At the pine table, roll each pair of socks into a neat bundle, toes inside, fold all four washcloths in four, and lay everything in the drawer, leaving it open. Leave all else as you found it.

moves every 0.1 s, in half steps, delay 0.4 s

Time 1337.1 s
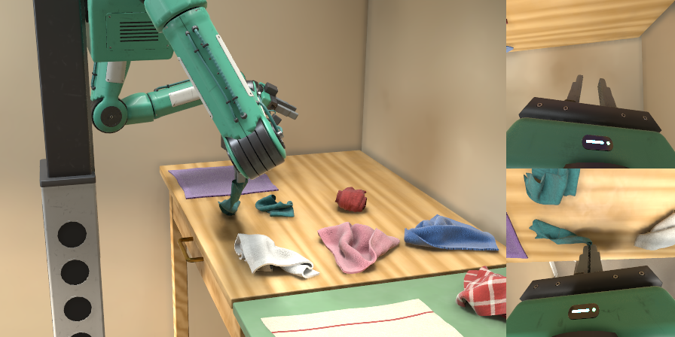C518 R493651689500600500540500408002e501604597 L533632788586547518492477597030e401619740

R506530472
R506532472
R506532472
R506532472
R506530472500498500500e501488478
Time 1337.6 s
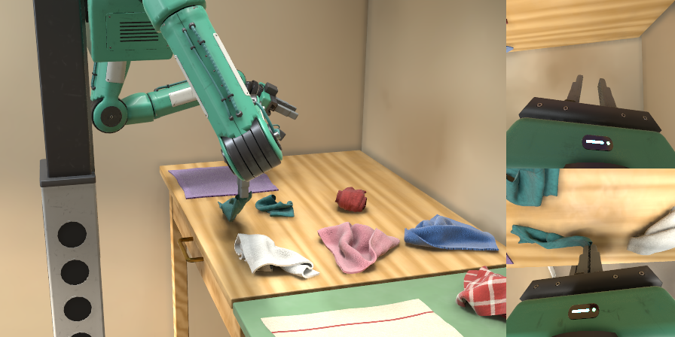C518 R496660680500600500540500408002e499602587 L533632788586547518492477597030e401619740

R505530473e501488480
R508532472500498500500
R507532474500496500500
R508528477
R503518486
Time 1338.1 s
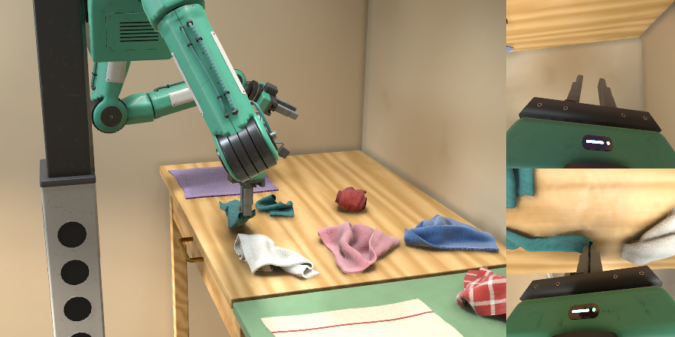C518 R498668674500600500540500409002e497600581 L533632788586547518492477597030e401619740

hold
hold
hold
R500498500
R500500500501500498490
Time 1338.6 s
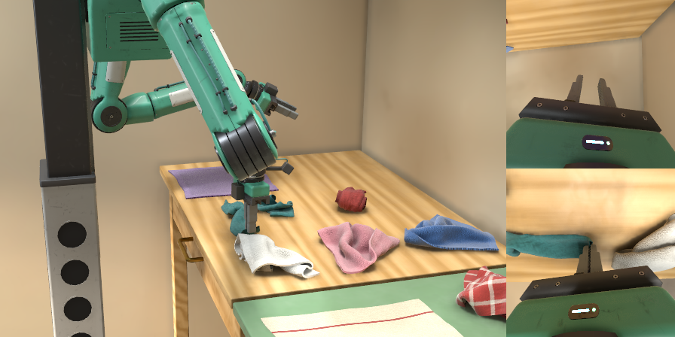C518 R500675667500600500542500409002e496598577 L533632788586547518492477597030e401618740

R500508496
R499516493500500500510
R499512493500500500506
R499502497500500500508
R499498497
hold
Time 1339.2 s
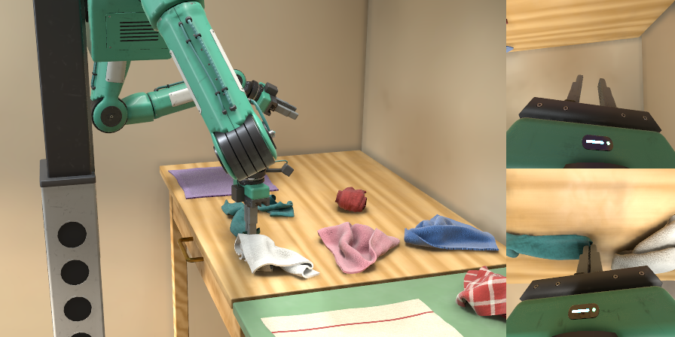C518 R500677667500600500542500409006e496598577 L533632788586547518492477597030e401618740

R498498499
R497498501500500500507
R498498499
R498494499500498500504
R500478500500494500500
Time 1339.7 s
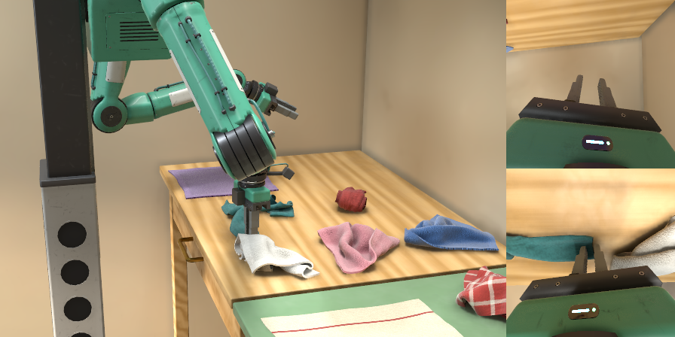C518 R501678666500600500543500409014e496598577 L533632788586547518492477597030e401618740

R501460503500490500505
R503440504500488500500
R500432504500490500500e525482495
R499454502500494500500
hold
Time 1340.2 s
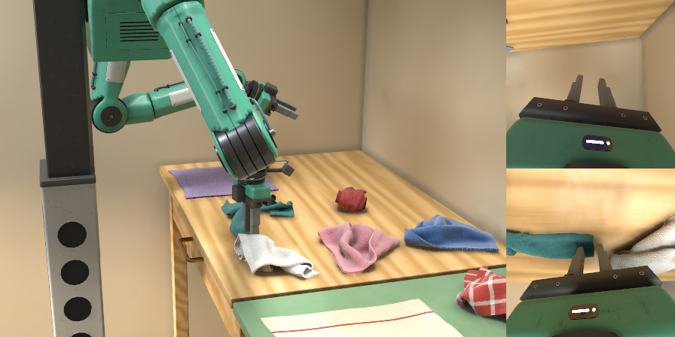C518 R501675666500600500545500411030e496597576 L533632788586547518492477597030e401618740

R498498499
hold
R499498502500498500500
R502488510500484500500
R506478519500472500503
R508476523500466500500
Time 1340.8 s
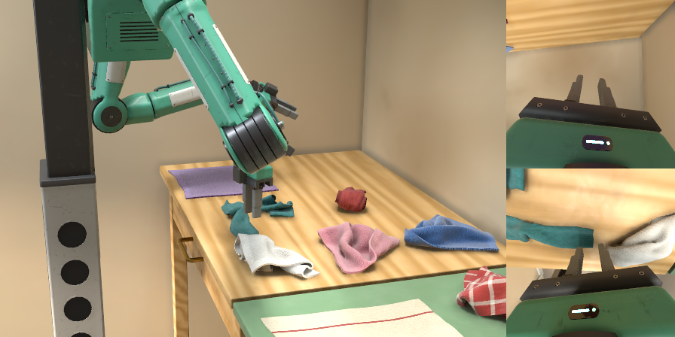C518 R501664667500600500551500414030e501594575 L533632788586547518492477597030e401619740

R506476523500466500500
R504476522500464500500
R506478523500464500500
R506480523499466502500
R507480524499466502500
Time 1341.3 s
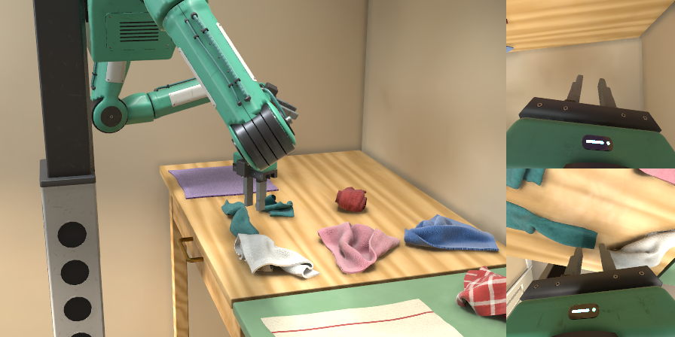C518 R502659671500600500569500428033e506593579 L534632788586547518492477597030e401619740

R507482524500466500503
R507484524500466500500e533486527
R507484524500466500500
R509484525500464500500
R507486524502464501500
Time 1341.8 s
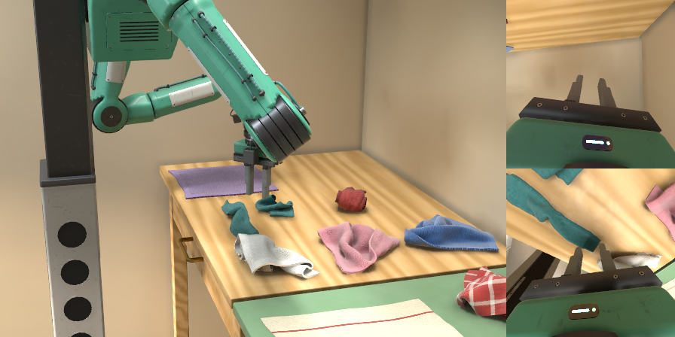C518 R505654678500600500589500455036e513591586 L533632788586547518492477597030e401619740

R507488524501466503500
R507490524499466502503
R508490527500466500500
R508492527500466500500
R508494527500466500500
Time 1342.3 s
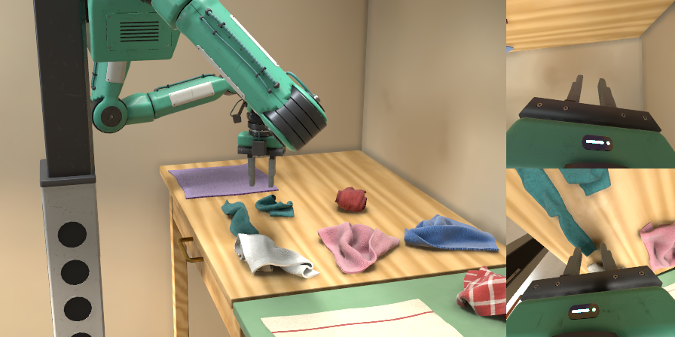C518 R507651684500600500599500486036e521587593 L533632788586547518492477597030e401619740

R508496527500466500500
R508498527500464500500
R508498527500464500500
R508498527502466501500
R508500527502466501500
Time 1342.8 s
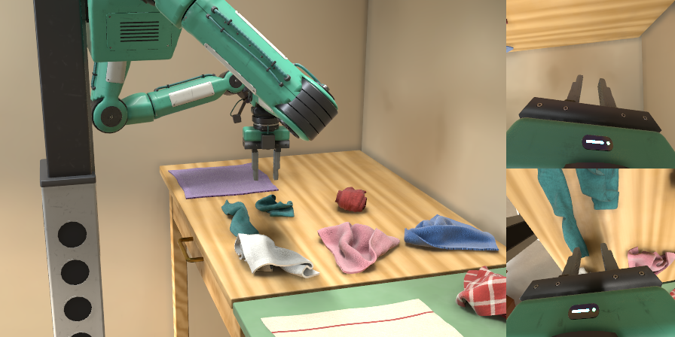C518 R509649691500600500599500515039e525585599 L533632788586547518492477597030e401619740

R509502525500466500500e521482534
R510502528500466500500
R510502528500466500500
R509504530500466500500
R509504530500466500500
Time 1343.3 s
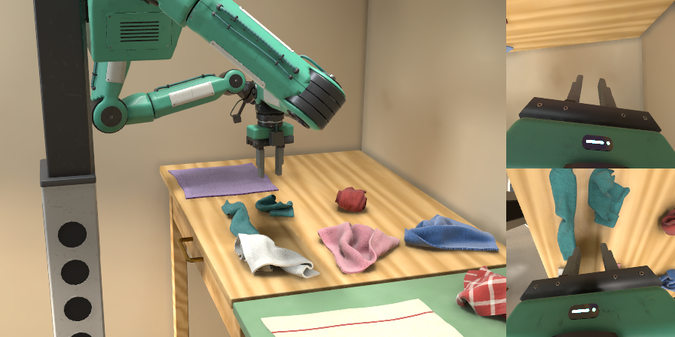C518 R512650699500600500587500549039e531581610 L533632788586547518492477597030e401619740

R509506530502464501500
R512506529502464501503
R509508530499466502500
R511508531500466500500
R511510531500466500500
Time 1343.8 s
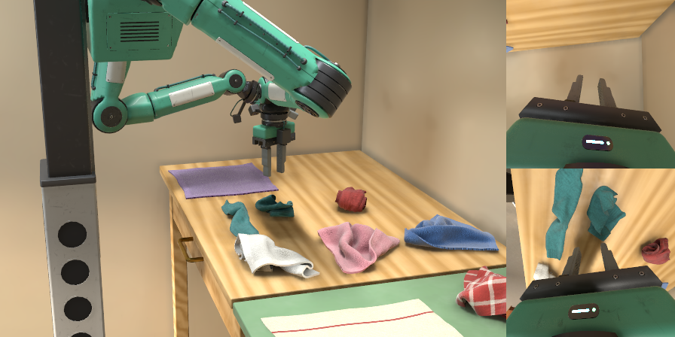C518 R515651707501600500566500575039e535578619 L533632788586547518492477597030e401619740

R511512531500466500500
R511512531500466500500
R511512531502466501500
R511514531502466501500
R511516531500464500500
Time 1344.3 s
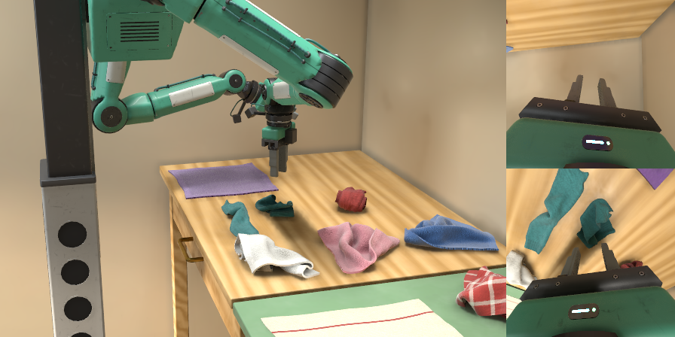C518 R518654716500600499539501592042e536575628 L533632788586547518492477597030e401619740

R510518532500464500500
R511518531502468501500
R509510518502480501500
R503502504
hold
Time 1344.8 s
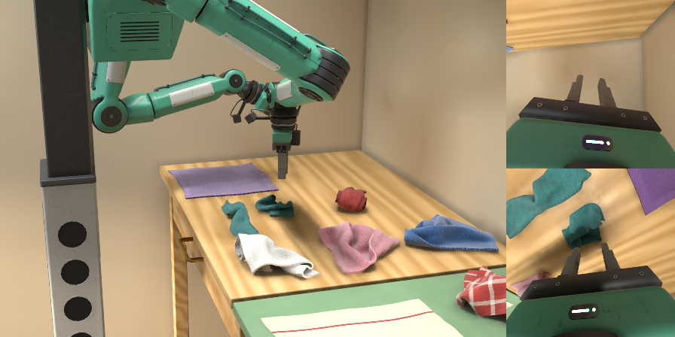C518 R521659725500600499506501600042e536574638 L533632788586547518492477597030e401619740

hold
hold
hold
hold
R497498496
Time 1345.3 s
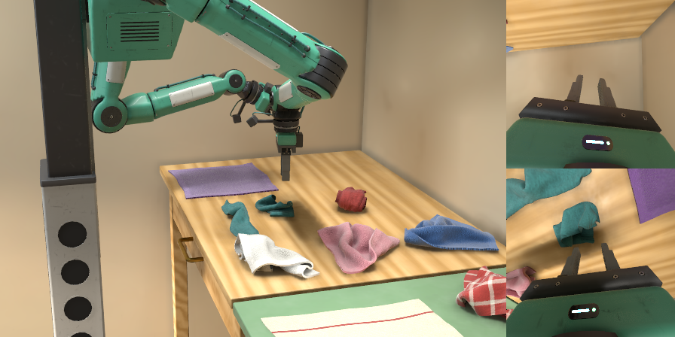C518 R523660727500600500497500600042e535574641 L533632788586547518492477597030e401619740

hold
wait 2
R496522500496500498500e493504517
R496546500494500499500
R494552499493500501500
R494544499493500501500
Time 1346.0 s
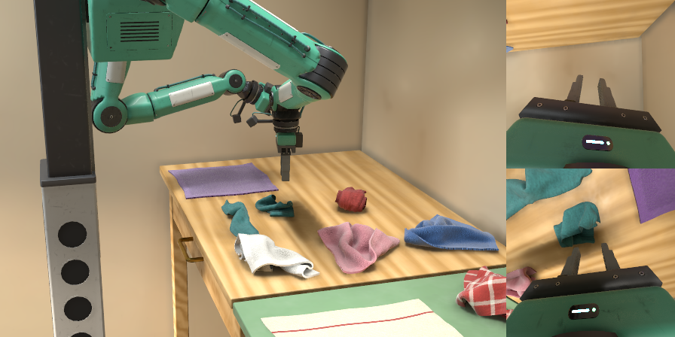C518 R523660727500600500498500600042e535574641 L533632788586547518492477597030e401619740

R496538498494500499500
R496536498
R497530496496500498500
R496524498496500500500
R496512498
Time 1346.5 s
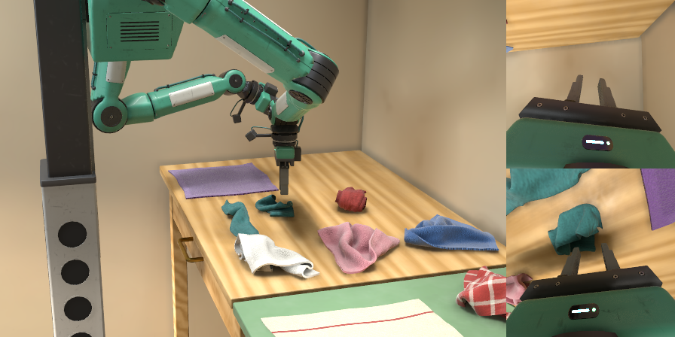C518 R522673728500600493498507600042e530579647 L533632788586547518492477597030e401619740

hold
R499498497
hold
hold
R498500499
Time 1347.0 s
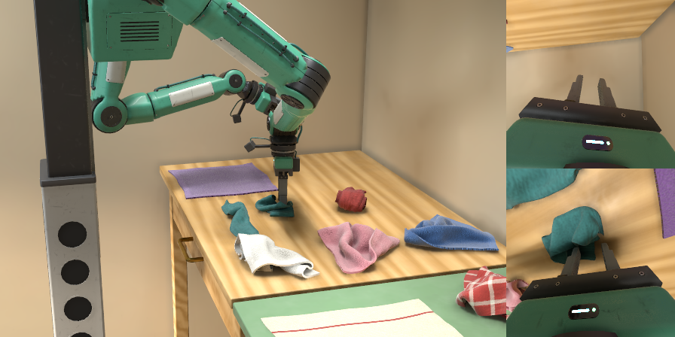C518 R521678727500600491498509600042e527581650 L533632788586547518492477597030e401619740

R498502499
R499504497
R499504497
R499504497
R499504497
hold
R496504498500500500493
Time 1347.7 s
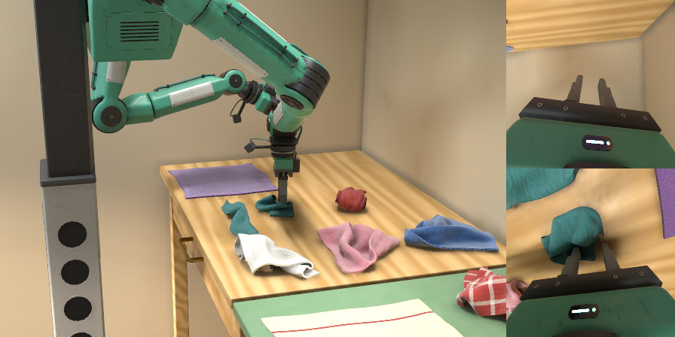C518 R521679727500600491498509600042e527582650 L533632788586547518492477597030e401619740

R497504496
R497502494500500500493
R498502492
R498502492500500500493
R498502490
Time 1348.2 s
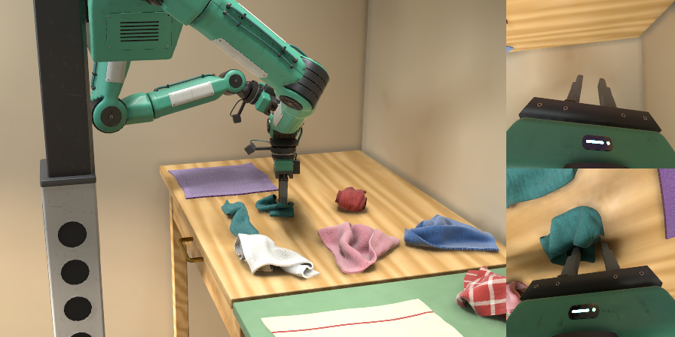C518 R521680727500600491498509600035e526582650 L533632788586547518492477597030e401619740

R498502490498500499493
hold
R499502493499500502494
R498502490
R499502493500500500497
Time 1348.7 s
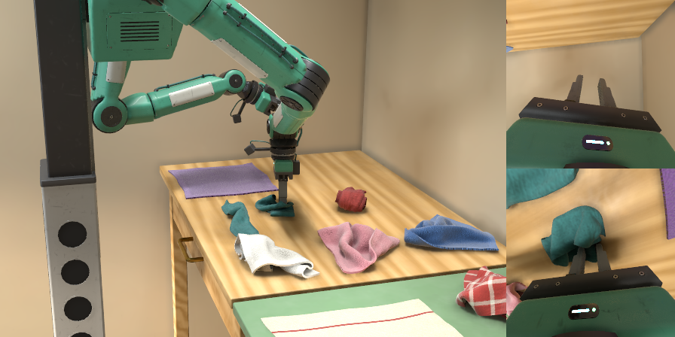C518 R521680726501600492498508600015e527582649 L533632788586547518492477597030e401619740

R499502493
R498504495500500500497
hold
R497502496
R497502496500500500504
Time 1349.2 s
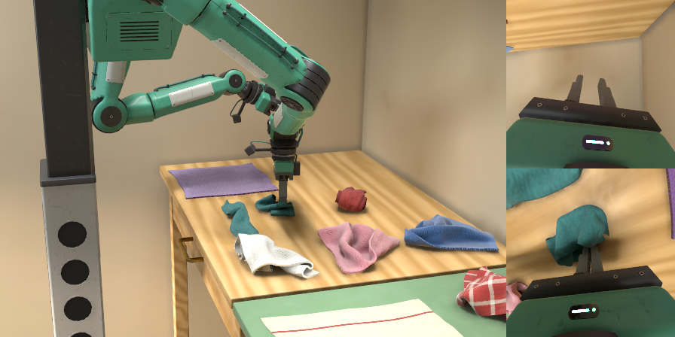C518 R521680725500600491498509600003e527582648 L533632788586547518492477597030e401619740

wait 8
R500478500503500499500
R502456505
R505442507504500500500
R504442505504500500500
R503442499
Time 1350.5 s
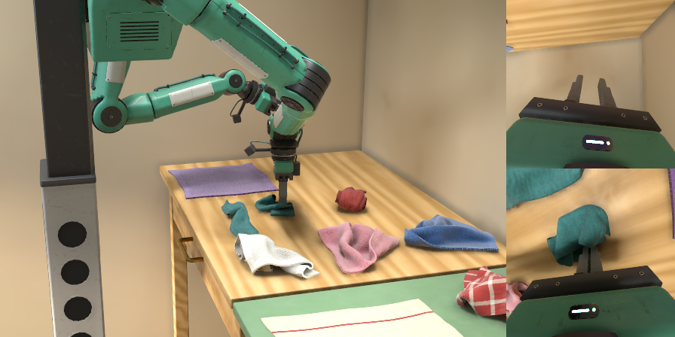C518 R521680725500600491498509600003e528582647 L533632788586547518492477597030e401619740

R504442497503502499500
R504444493504504500500
R504446488
R507446483502502501500
R509444480503504499500e524468472
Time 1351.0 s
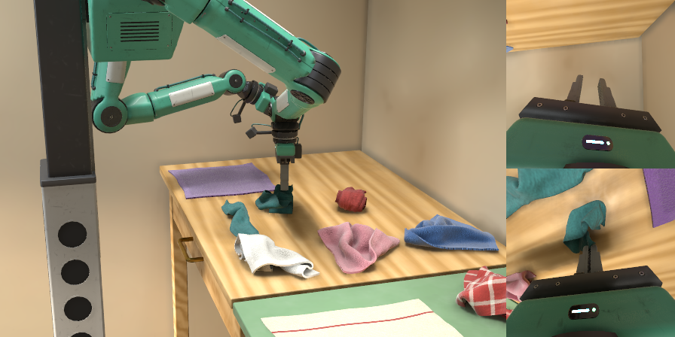C518 R522665726501600494498506600003e534575643 L533632788586547518492477597030e401619740

R508446477503504499500
R507444479503504499500
R506444480502504501500
R506444485502504501500
R506446489503504499500
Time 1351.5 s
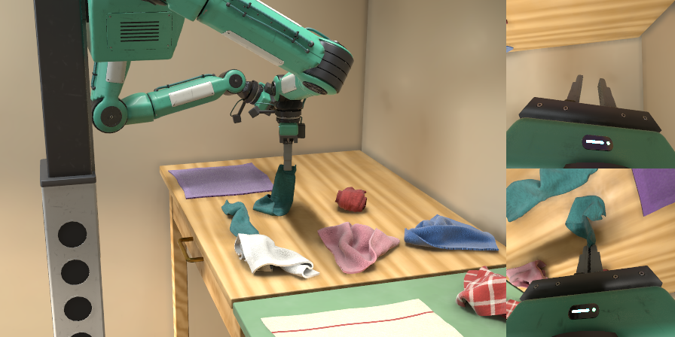C518 R524652723501600497501503600003e539570637 L533632788586547518492477597030e401619740

R506444492502506496500
R506444494503508495500
R505444496501508494500
R505444496501508494500
R506444497502508492500
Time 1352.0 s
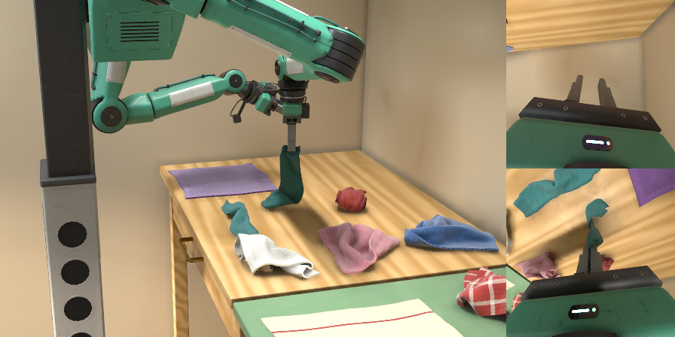C518 R526637718501600500505500600003e543562629 L533632788586547518492477597030e401619740

R506444497502508492500
R505442498501508494500
R505442498501508494500
R505444498499510493500
R505442498500510491500
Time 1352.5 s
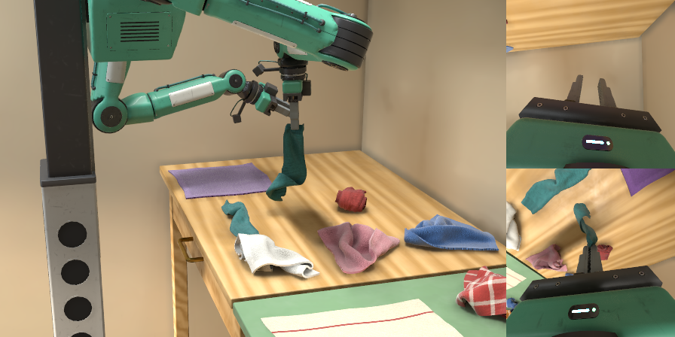C518 R528621717507600501513498599003e547554627 L533632788586547518492477597030e401619740

R505442498502508492500e510464503
R507442499502508492500
R507446499501508494500
R503466499
hold
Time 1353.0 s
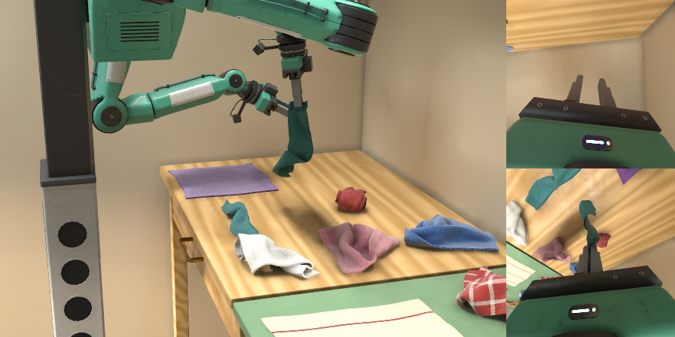C518 R530606717514599501521496598003e549546627 L533632788586547518492477597030e401619740

R498498499
hold
hold
hold
hold
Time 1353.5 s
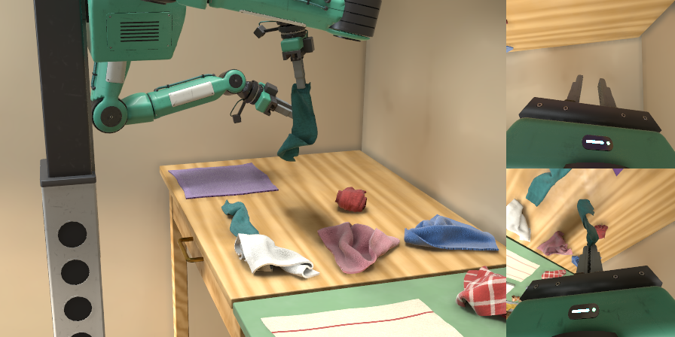C518 R532597717517598501525494597003e550542628 L533632788586547518492477597030e401619740

hold
hold
hold
hold
hold
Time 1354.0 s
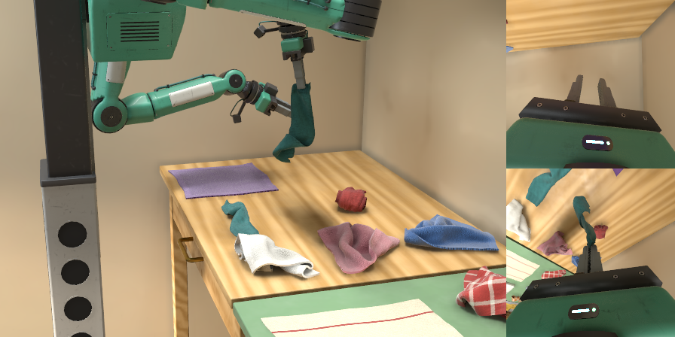C518 R532597717517598501525494597003e550542628 L533632788586547518492477597030e401619740

hold
hold
hold
hold
hold
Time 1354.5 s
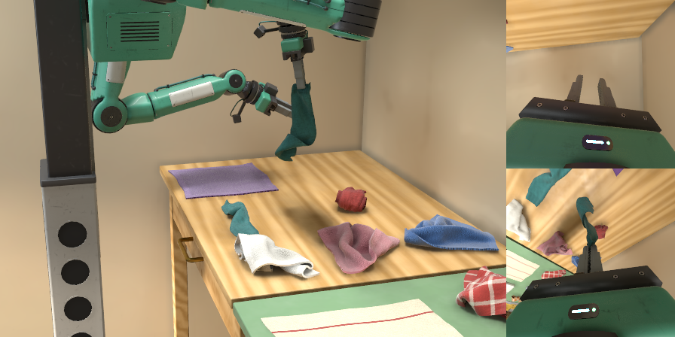C518 R532597717517598501525494597003e550542628 L533632788586547518492477597030e401619740

hold
hold
hold
hold
hold
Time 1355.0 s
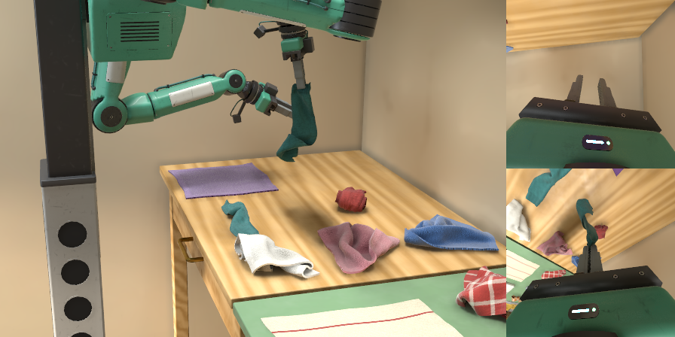C518 R532597717517598501525494597003e550542628 L533632788586547518492477597030e401619740

hold
hold
hold
hold
hold
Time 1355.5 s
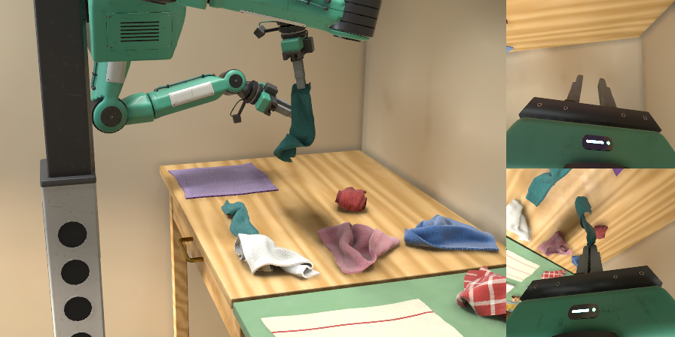C518 R532597717517598501525494597003e550542628 L533632788586547518492477597030e401619740

hold
hold
hold
hold
hold
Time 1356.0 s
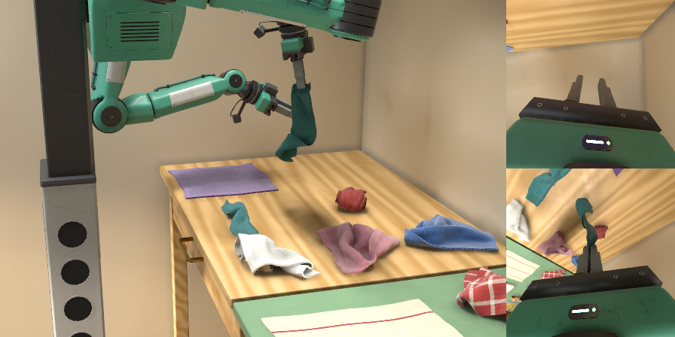C518 R532597717517598501525494597003e550542628 L533632788586547518492477597030e401619740

hold
hold
hold
hold
hold
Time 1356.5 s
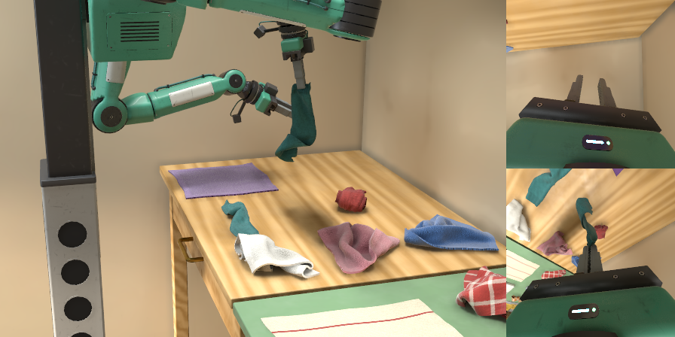C518 R532597717517598501525494597003e550542628 L533632788586547518492477597030e401619740

hold
hold
hold
hold
hold
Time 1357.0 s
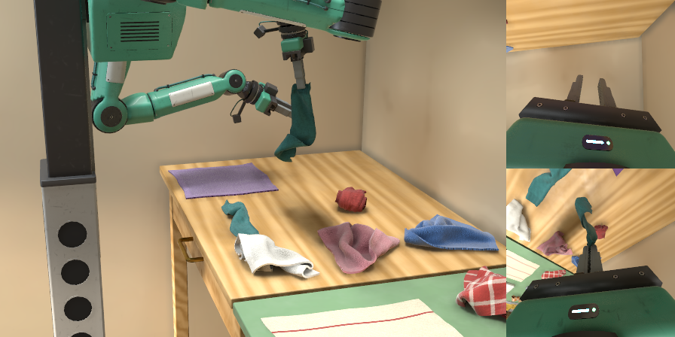C518 R532597717517598501525494597003e550542628 L533632788586547518492477597030e401619740

hold
hold
hold
hold
hold
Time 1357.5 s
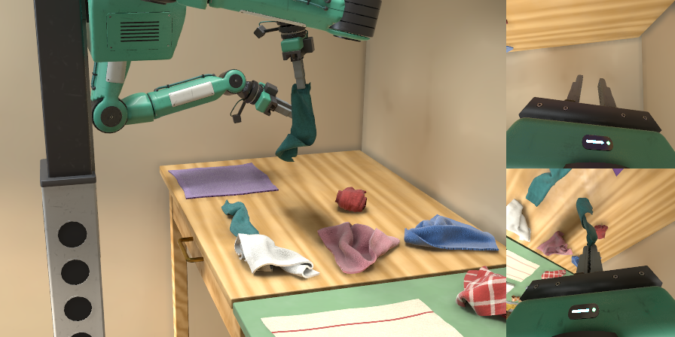C518 R532597717517598501525494597003e550542628 L533632788586547518492477597030e401619740

hold
hold
hold
hold
hold
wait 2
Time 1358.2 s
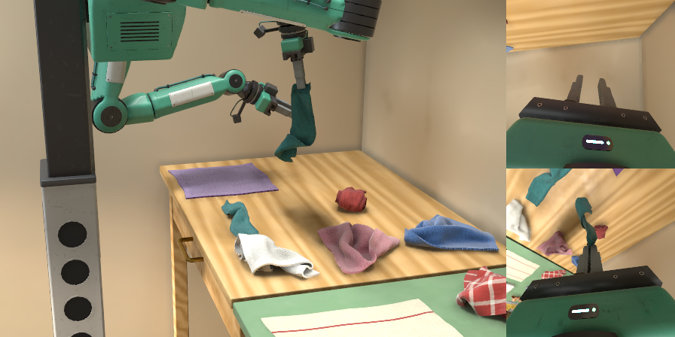C518 R532597717517598501525494597003e550542628 L533632788586547518492477597030e401619740

hold
R498498499501506498500 L497498496500500500503
R498498499507534499500 L494496490499502497500
R498498499512562499500 L489492483498502495500
R497498496513576500500 L486490479498502495500
R496498498513578500500 L487490477498504495505
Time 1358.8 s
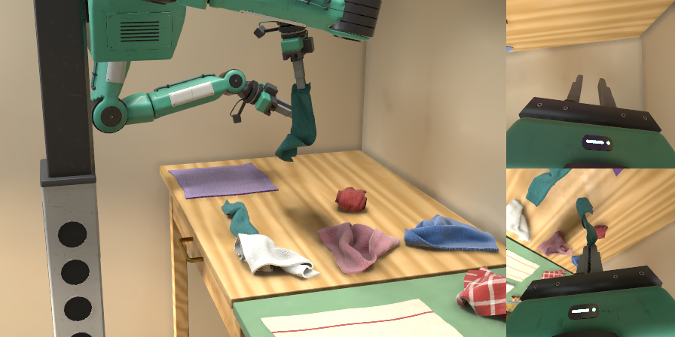C518 R532597717517598501525494597003e550542628 L533632788586547518492477597030e401619740

R498498499513578498500 L487492477498504495500
R498500499513578498500 L486492479498504495503
R496500498513578500500 L486490479497502494500
R496498498513580500500e494518499 L486490479497502494503
R499498497514580499500e500498500 L487490477499504493500
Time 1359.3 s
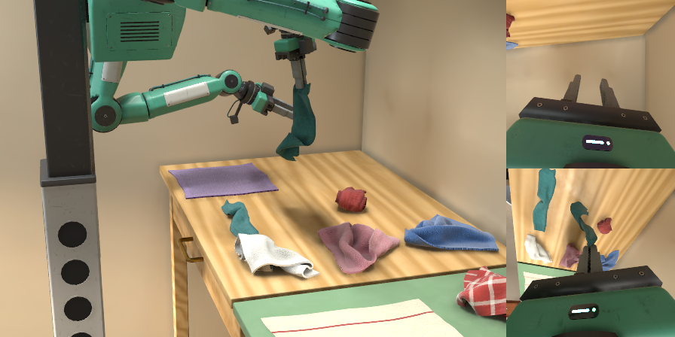C518 R532597717517598502575486564003e548550628 L531630783589544516493479597038e396617738

R498498499514578499500e505486498 L487492477499504493503
R498500499514578499500 L488492480498504495500
R498498499513580500500e496512498 L488492480497504494503
R498498499513580500500e500500500 L486492479
R498498499514574499500e505484498 L486492479498502495500
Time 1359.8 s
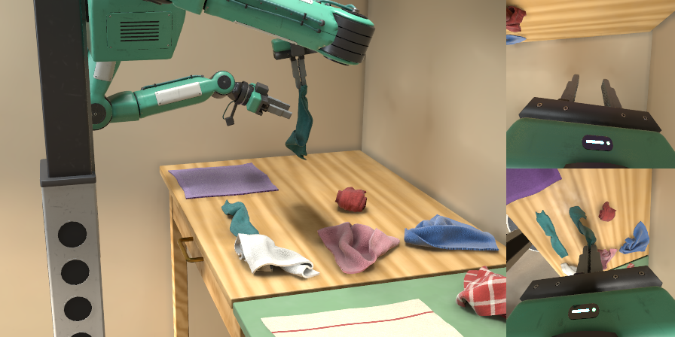C518 R532597717518598501598482495003e547552628 L528628778591539512495481598047e390616738

R496498498510546498500 L491494486
R497498496
hold
hold
R502506517501514503500 L486490463490508493504
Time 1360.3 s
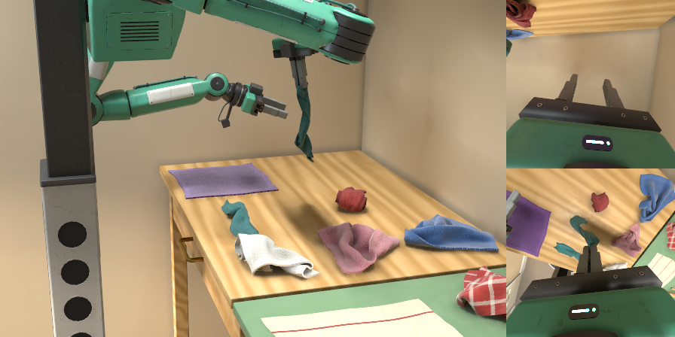C518 R532597717518598502572488432003e547552627 L525627772593535509497483599050e385614738

R506514535503528504500 L472480429482514486508
R504518543503534504500 L466478419480514483500e443474535
R504516543503534504500 L469480422482514483500e451476544
R509516543503532504500 L476484442486512488500e468482539
R510518541505532503500 L487490464490508493500e483490527
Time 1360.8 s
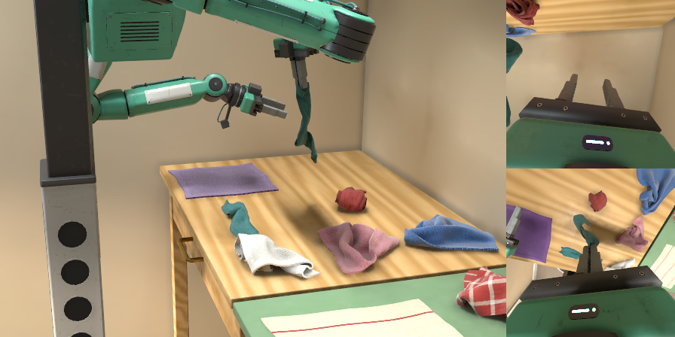C518 R533598720516599501565490425003e546554631 L523625767595532504500488599058e379612740

R510518541505534503500 L494496481e495496518
R508516540504534505500 Le500500509
R506516540503532504500
R506516540504532502500
R507516542505534503500
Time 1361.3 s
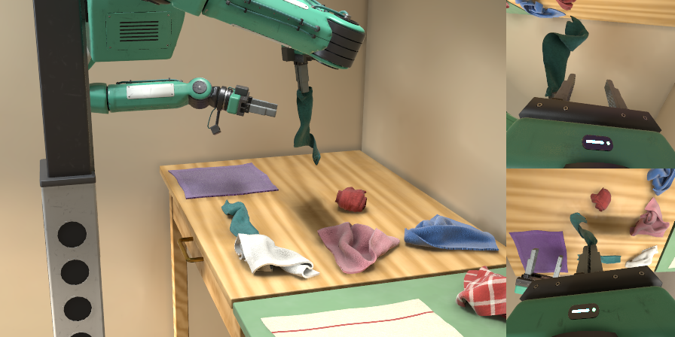C518 R535602731513599499542494410003e544558640 L518622753597521492508500600058e371607746

R507516542505534503500
R508518540503532504500
R507516538503530504500e486502535
R504508522504520502500
hold
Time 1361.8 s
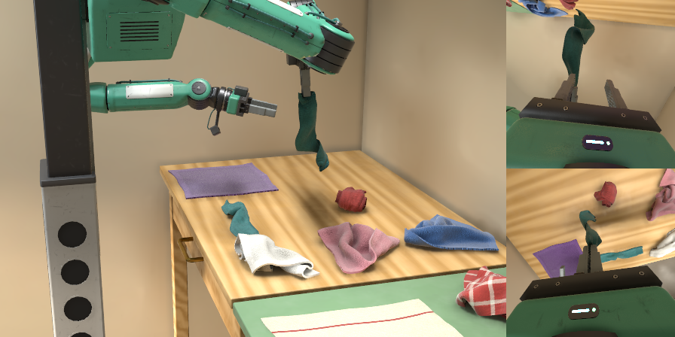C518 R537608744507600499509499400003e538563652 L517622752597521491509500600058e371607747

hold
hold
hold
L498498499
hold
